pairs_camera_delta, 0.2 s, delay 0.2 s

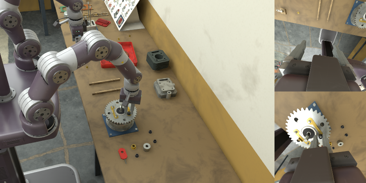R -39 90 1467, -9 71 69, 99 13 0, 18. L -288 -224 1484, -8 71 70, 32 68 -66, 94. Base. Camera 1199, 9 -72 -69

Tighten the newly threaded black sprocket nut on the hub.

R: position x=+0 y=+1 z=+0 rotation rx=+4.6 ry=-37.3 rz=-36.6 | base forward=+0 left=+0 turn_left=+0.0
